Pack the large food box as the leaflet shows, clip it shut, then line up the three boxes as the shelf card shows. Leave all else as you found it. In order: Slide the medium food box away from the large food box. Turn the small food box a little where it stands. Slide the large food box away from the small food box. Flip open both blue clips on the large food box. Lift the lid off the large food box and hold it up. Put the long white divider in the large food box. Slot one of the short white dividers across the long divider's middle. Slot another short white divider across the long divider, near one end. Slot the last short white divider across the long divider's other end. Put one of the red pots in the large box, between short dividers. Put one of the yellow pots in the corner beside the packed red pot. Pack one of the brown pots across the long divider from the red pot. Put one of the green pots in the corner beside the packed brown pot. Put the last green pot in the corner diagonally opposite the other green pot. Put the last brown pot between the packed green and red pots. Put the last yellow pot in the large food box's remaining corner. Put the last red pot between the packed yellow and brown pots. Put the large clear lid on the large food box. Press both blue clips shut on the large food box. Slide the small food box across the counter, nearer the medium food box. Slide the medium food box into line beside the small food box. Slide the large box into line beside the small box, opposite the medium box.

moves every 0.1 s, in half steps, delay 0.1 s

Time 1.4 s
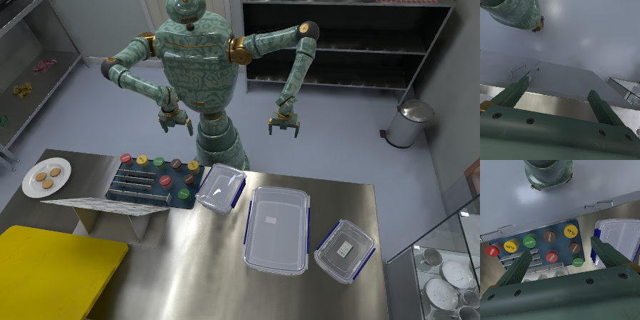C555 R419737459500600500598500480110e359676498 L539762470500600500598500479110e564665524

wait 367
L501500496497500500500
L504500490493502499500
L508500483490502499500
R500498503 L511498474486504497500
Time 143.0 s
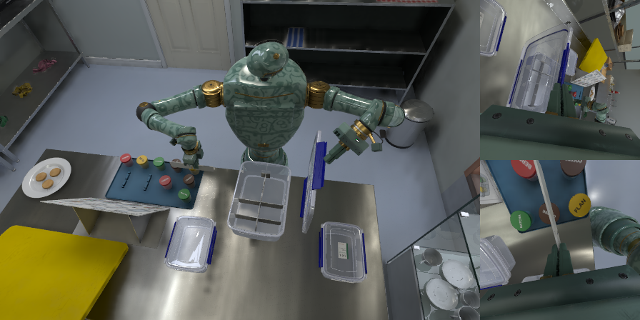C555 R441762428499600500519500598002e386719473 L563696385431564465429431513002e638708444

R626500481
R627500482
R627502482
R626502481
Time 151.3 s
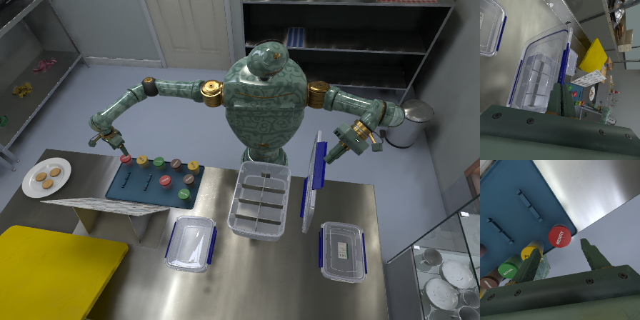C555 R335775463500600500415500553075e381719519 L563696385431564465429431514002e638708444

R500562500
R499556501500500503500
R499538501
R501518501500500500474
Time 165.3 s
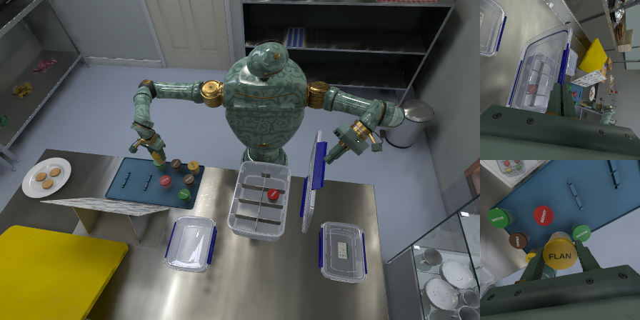C555 R395759441500600500411500546054e380717512 L563696385431564465429431514002e638709444

R609498456499494499500
R610498460500494497500e508512407
R609498464499494499500
R610498468499494499500
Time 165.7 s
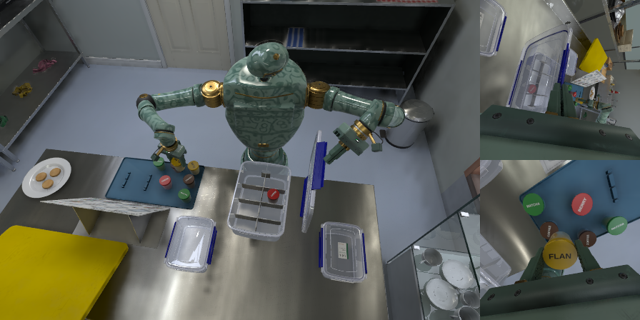C555 R419759431500600500409500541054e380721492 L563696385431564465429431513002e638709444

R612500473501492499500
R612498475500492500500
R614498478499494499500
R614498484499494499500
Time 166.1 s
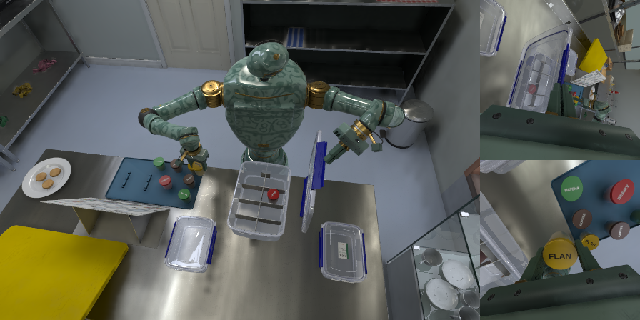C555 R444759424499600500407499536054e387722469 L563696385431564465429431513002e638709444

R614500487499494499500
R616500491500494497500
R616500497500492497500
R616500499499492499500
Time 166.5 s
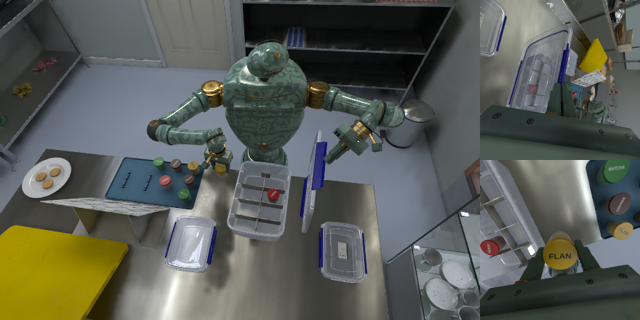C555 R469759421500600500405500531054e402720449 L563696385431564465429431513002e638709444

R617500504500494500500e597496433
R619498505500494497500
R619500505500494497500
R619500505499494499500
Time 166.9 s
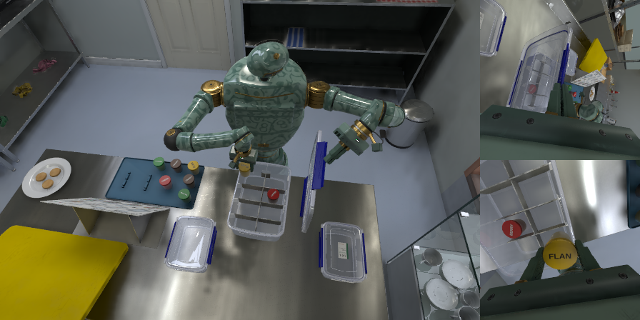C555 R496760421500600500404500527054e423718433 L563696385431564465429431513002e638708444

R619500505499494499500
R619500505500492497500e612504478
R610500505500492497500e605508488
R566500504
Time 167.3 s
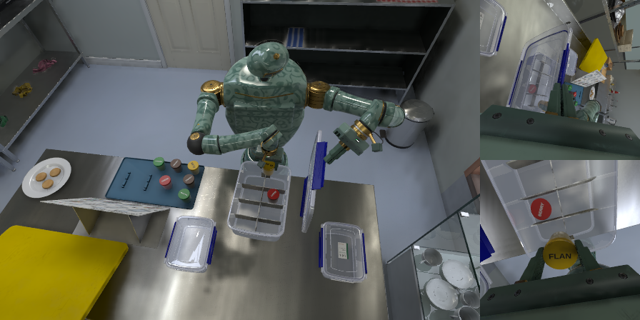C555 R522760422499600501402499521054e448717426 L563696385431564465429431513002e638708444

R521498501
hold
hold
hold
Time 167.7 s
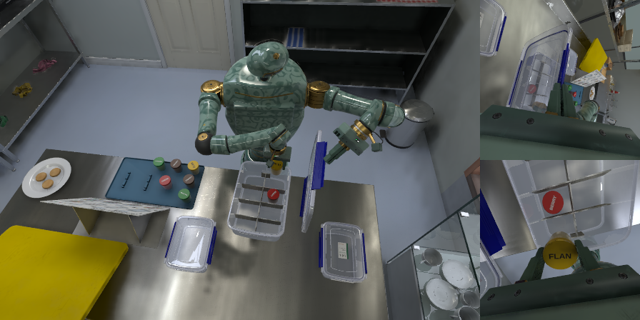C555 R527760422500600500402500520054e456717425 L563696385431564465429431514002e638708444

hold
hold
hold
R500538500
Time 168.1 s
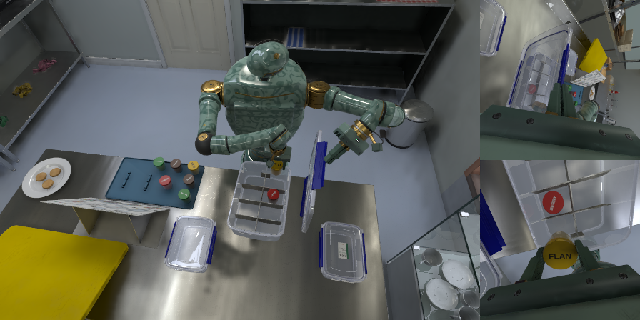C555 R527760422500600500402500520054e456717425 L563696385431564465429431514002e638708444

R499574499
R497584500
R499580501
R500574503499500501500e500566508
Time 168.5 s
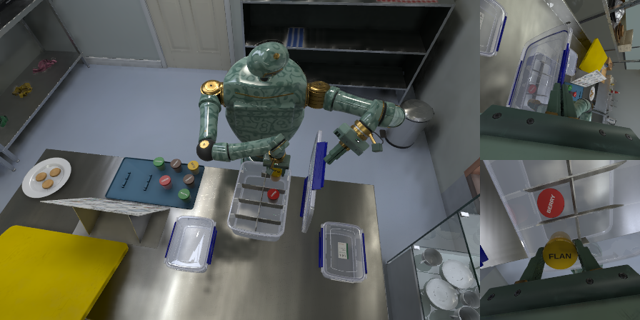C555 R527775422500600500402500520054e455727425 L563696385431564466429431513002e638708444

R500566500
R500554500
R499540501
R499522501
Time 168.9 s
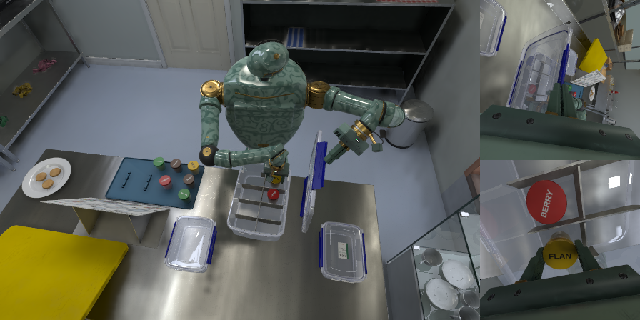C555 R527789421499600500402499520054e456740427 L563696385431564465429431513002e638708444

R499510501499500499514
hold
hold
hold
hold
